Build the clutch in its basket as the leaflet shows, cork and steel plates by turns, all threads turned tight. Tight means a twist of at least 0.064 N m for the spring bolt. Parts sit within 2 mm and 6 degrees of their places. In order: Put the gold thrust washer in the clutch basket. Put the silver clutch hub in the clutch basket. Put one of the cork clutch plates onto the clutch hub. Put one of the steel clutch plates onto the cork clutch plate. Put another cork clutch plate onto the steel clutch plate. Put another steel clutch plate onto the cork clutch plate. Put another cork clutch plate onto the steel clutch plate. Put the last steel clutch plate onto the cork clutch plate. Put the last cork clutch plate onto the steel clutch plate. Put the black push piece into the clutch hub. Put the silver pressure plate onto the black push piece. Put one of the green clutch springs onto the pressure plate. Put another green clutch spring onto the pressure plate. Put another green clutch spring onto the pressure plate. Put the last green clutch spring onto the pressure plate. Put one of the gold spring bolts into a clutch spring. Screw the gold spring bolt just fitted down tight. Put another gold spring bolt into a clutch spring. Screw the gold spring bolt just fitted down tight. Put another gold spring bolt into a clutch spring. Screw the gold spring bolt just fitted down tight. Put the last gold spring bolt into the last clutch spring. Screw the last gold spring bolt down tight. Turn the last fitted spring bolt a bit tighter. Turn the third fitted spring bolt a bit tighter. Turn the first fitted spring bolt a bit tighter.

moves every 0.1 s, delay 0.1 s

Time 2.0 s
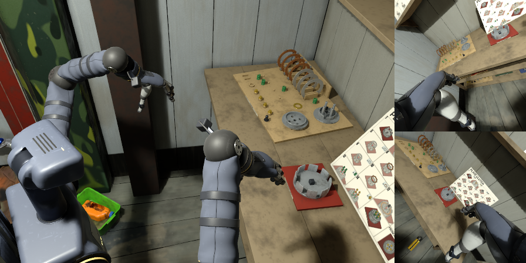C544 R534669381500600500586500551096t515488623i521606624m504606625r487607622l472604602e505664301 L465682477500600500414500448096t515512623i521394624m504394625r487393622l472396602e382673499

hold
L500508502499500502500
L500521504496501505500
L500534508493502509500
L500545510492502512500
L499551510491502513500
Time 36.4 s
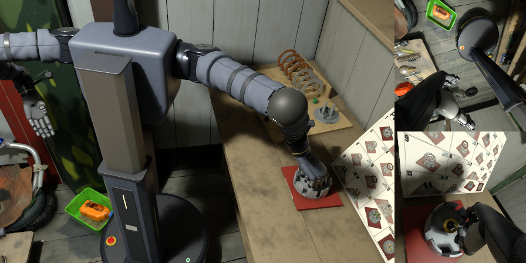C544 R597740438500600500575500433000t518538606i519556608m506544574r490540566l479539560e554631408 L355722496560509421510401496096t515512623i521394624m504394625r487393622l472396602e316634480

R500506499
R500504500
R499504500
R499504499
R499504499
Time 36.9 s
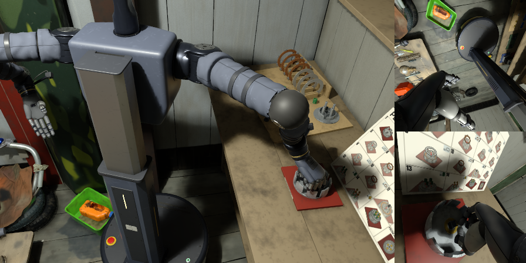C544 R597742437500600500575500433000t518538606i519556608m506544574r490540566l479539560e555633409 L355722496560509421510401496096t515512623i521394624m504394625r487393622l472396602e316634480

R499505499
R499504499501500500500
hold
hold
R500496499
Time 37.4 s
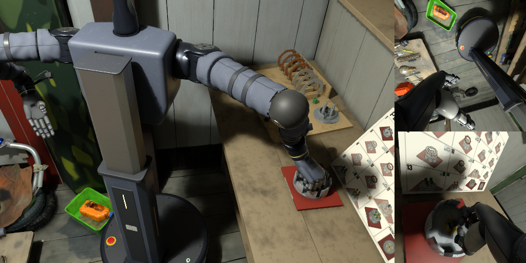C544 R597743437500600499575499434000t518538606i519556608m506544574r490540566l479539560e555633409 L355722496560509421510401497096t515512623i521394624m504394625r487393622l472396602e316634480

R500487499
R500479500
R499474500
R499475500e492478500
R500479500e498476505
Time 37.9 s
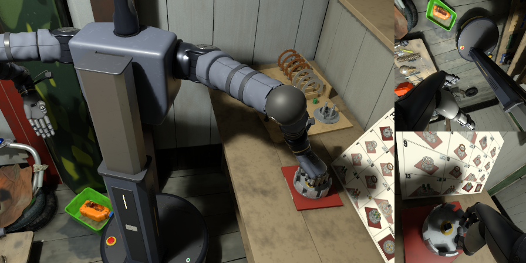C544 R597734437500600500575500434000t518538606i519556608m506544574r490540566l479539560e551627407 L355722496560509421510401496096t515512623i521394624m504394625r487393622l472396602e316634480

R501488501e499485503
Re500495501
hold
hold
hold
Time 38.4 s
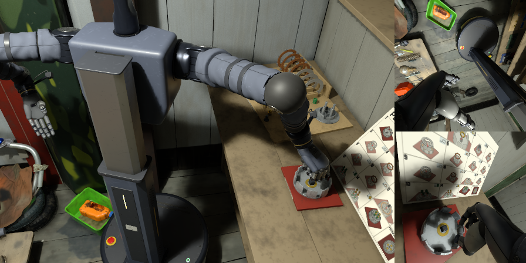C544 R597729437500600500575500434000t518538606i519556608m506544574r490540566l479539560e551620408 L355722496560509421510401496096t515512623i521394624m504394625r487393622l472396602e316634480

Rt500496505i499505507m500500505
Rt500484514i498519516m499503521
Rt500468518i500536517m498524542
Rt497459511i503540507m499554543
Rt498468503i505524500m501551526
Ri505509499m502532507
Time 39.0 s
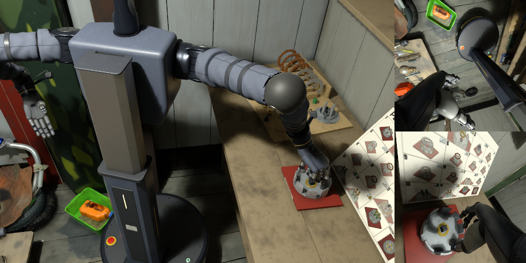C544 R597729437500600500575500434076t516499625i519598626m504581624r490540566l479539560e551620408 L355722496560509421510401496096t515512623i521394624m504394625r487393622l472396602e316634480

Rt500494499i503502500m501515500
Rt499498499i502503499m501509499
Rt499502501i501500500m500501500
R503499506499498500500t500507501i501496500m500495500
R508498517499495500500i500497500m500495500
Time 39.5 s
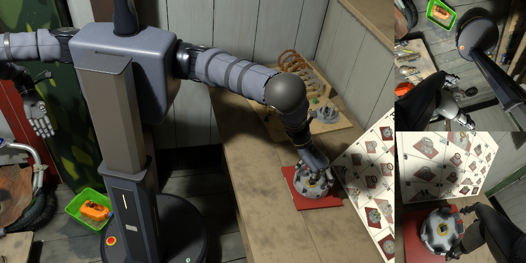C544 R597729438500600500575500434096t515490624i524602626m506604625r490540566l479539560e552620409 L355722496560509421510401496096t515512623i521394624m504394625r487393622l472396602e316634480

R513498529498492500500m500495500
R517498538498490500500i500503498
R519497544497488501500
R520497546497487500500t500499500i501507498
R520498547497487500500t499501500i500505499m500497500r500500499l500500499
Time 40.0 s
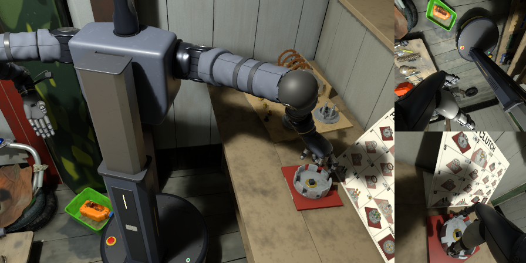C544 R605727454500600496585498447084t516497625i523595627m506598625r490540566l479539560e561623416 L355722496560509421510401496096t515512623i521394624m504394625r487393622l472396602e316634480

R519499547497487500500t500500499i500504498m500500499r499500500l500499500e523515523
R518500547497487500500i500501499m500501500r499500500e521516523
R518500547497487500500t500499499i500499499r500500501
R518500548496486500500
R517500548496486500500i500499500
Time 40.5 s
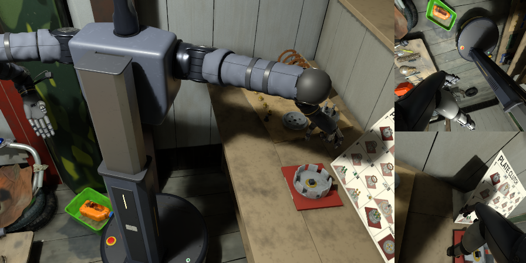C544 R615727480501600490595496470087t515496624i523598626m506598625r490540566l478539560e574631430 L355722496560509421510401496096t515512623i521394624m504394625r487393622l472396602e316634479

R517500547497487500500
R518499547496486500500
R518498547496486501500
R518497547496487501500
R519494546496486500500
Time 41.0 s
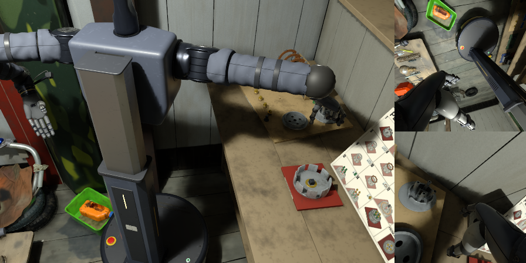C544 R626726509503598482600497499086t515496624i523597626m506598625r490540566l479539560e584641451 L355722496560509421510401496096t515512623i521394624m504394625r487393622l472396602e316634479

R520492545496486500500
R520492544497487501500
R519492542497488501500
R515498532497490500500
R509507519498494500500
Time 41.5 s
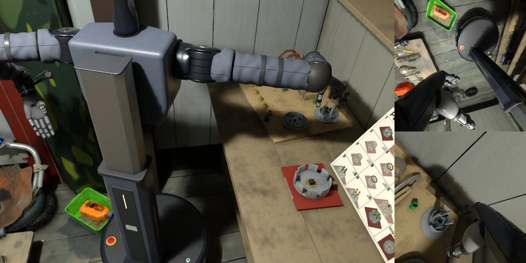C544 R636723531506597476598500522086t515496624i523597626m506598625r490540567l479539560e587646464 L355722496560509421510401496096t515512623i521394624m504394625r487393622l472396602e316634479

R505509508
hold
hold
hold
hold
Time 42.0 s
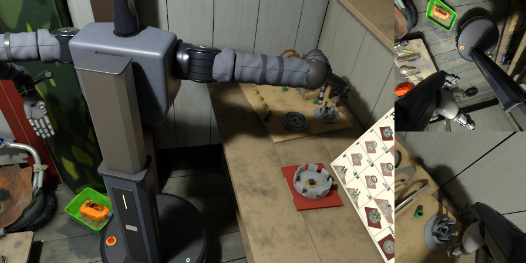C544 R639725536507596475596500527086t515496624i523597626m506598625r490540567l479539560e587649470 L355722496560509421510401496096t515512623i521394624m504394625r487393622l472396602e316634479

R500512500501499500500
R500524501e500503508
R500528501
R500527501
R499524499
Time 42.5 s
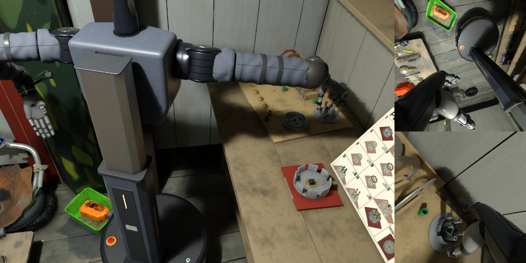C544 R639735537507597475596500528086t515496624i523597626m506598625r490540567l479539560e587652474 L355722496560509421510401496096t515512623i521394624m504394625r487393622l472396602e316634480

R500517499
R500508500
R500502500
hold
hold
Rt500506500i500496500m500495500
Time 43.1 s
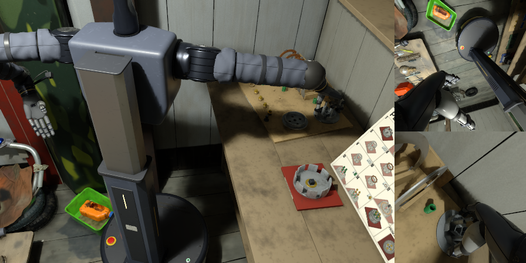C544 R639741537507597475596500528086t515496624i523597626m506598625r490540566l479539560e586653476 L355722496560509421510401496096t515512623i521394624m504394625r487393622l472396602e316634480

hold
Rt500506500i500497500m500495500
Rt500506500i501497500m500495500
Rt500506500i501497500m500495500
Rt500501500i500497500m500495500
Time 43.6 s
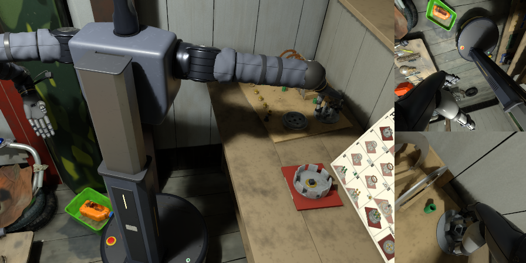C544 R639741537507597475596500528072t515504624i524592626m506590625r490540566l479539560e586653476 L355722496560509421510401496096t515512623i521394624m504394625r487393622l472396602e316634480

Ri500497500m501500500
Ri500496500
hold
Rt500515500i499496500m499493499r500500499l500501499
Rt501529498i499489500m499487498r500500497l501500497
Rt502539494i498483500m499482497l501500497
Ri499482499m500482497r500500497l501501497
Rt502538493i499481499m500480497r500500497l501501497
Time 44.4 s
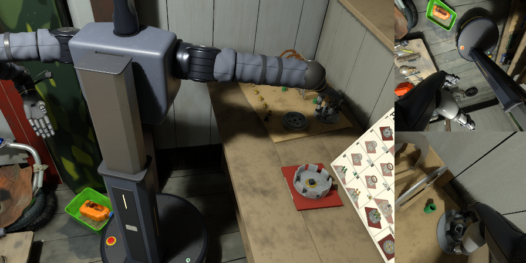C544 R639741537507597475596500528067t515507624i524589626m506589625r490540564l479539557e586653476 L355722496560509421510401496096t515512623i521394624m504394625r487393622l472396602e316634480

R500495500r500500497
R500486500r500500497l500500498
R500478500
R500475499r500501497l500500498
R500481500
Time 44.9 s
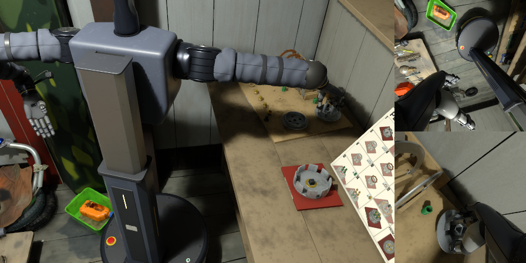C544 R639736536507597475596500528067t515507625i524589626m506589625r490540560l479540554e587651473 L355722496560509421510401496096t515512623i521394624m504394625r487393622l472396602e316634480

R500491500
Rr500501499l500501499
hold
hold
R494493491500504499500r499501499l500501499
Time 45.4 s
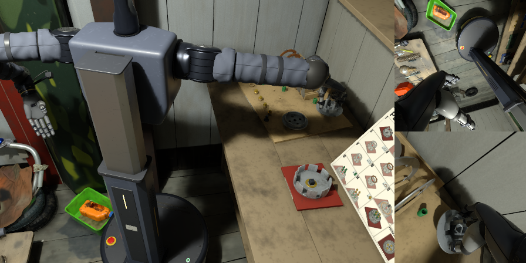C544 R639731536507597475596500528067t515507625i524589626m506589625r490541557l478541552e587650472 L355722496560509421510401496096t515512623i521394624m504394625r487393622l472396602e316634480

R488487480500509499500
R484481470500513499500
R481478463500516500500
R480477460501517500500
R479478460501518500500
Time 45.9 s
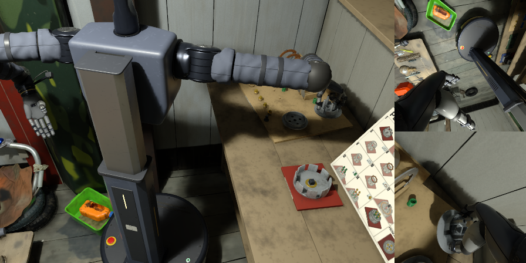C544 R632724524504597475600498509067t515507625i524589626m506589625r490542556l478542551e586645462 L355722496560509421510401496096t515512623i521394624m504394625r487393622l472396602e316634480

R478480460500518500500
R479481461500518500500e493490472
R480484461500518500500e491492473
R480486461500518500500e490493473
R481489461500518501500
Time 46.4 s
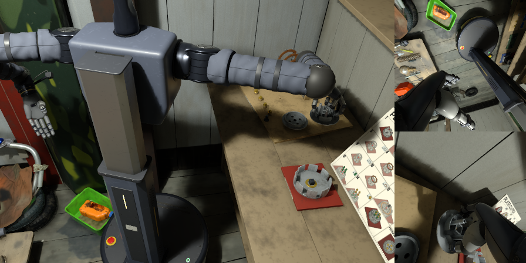C544 R619713500496597477596497472067t515507625i524589626m506589625r490542556l478542551e581638442 L355722496560509421510401496096t515512623i521394624m504394625r487393622l472396602e316634479

R482492462500518501500
R483494463500518501500
R484496464500518501500
R485499465500518501500
R486501466500518501500t502537493i497481499r500501499
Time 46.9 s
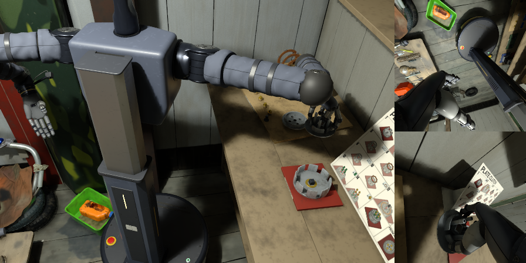C544 R610709480488597481581498441067t515507625i524589626m506589625r490542556l478542551e574633430 L355722496560509421510401496096t515512623i521394624m504394625r487393622l472396602e316634479

R488504468500518501500
R490505469500517501500e490499487
R492507470500517501500e490500486
R493509470500518500500e491499489
R494510471500518501500e493499492
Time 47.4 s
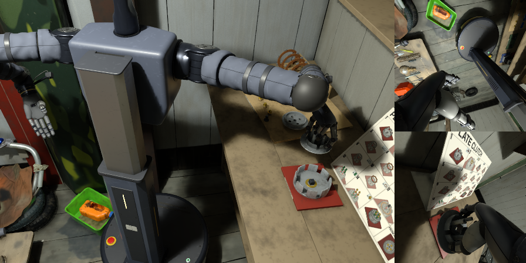C544 R604713463482597487557500418067t516507625i523589626m506589625r490543556l478542551e569631422 L355722496560509421510401496096t515512623i521394624m504394625r487393622l472396602e316634479

R495511473500517501500e494501493
R497512474500517501500e495501494
R498513474500517501500e495502494
R498514475500517501500
R498515477500516500500
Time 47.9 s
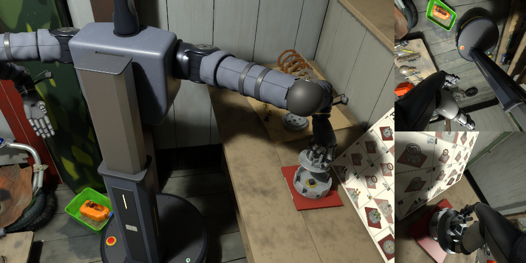C544 R601719449477597493529500404067t516507625i523589626m506589625r490543556l478542551e566632419 L355722496560509421510401496096t515512623i521394624m504394625r487393622l472396602e316634480

R499518485500511500500
R500519493500505500500
R500511498
R500503500
hold
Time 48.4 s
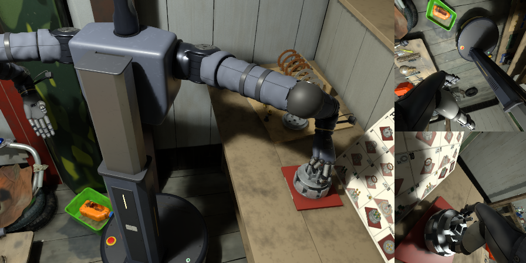C544 R601728442476597498512501401067t516507625i523589626m506589625r490543556l478542551e567634420 L355722496560509421510401496096t515512623i521394624m504394625r487393622l472396602e316634479

hold
R500505500500499500500
R500513500500498500500t501537493m501481497
R500516500500498500500
R500515500
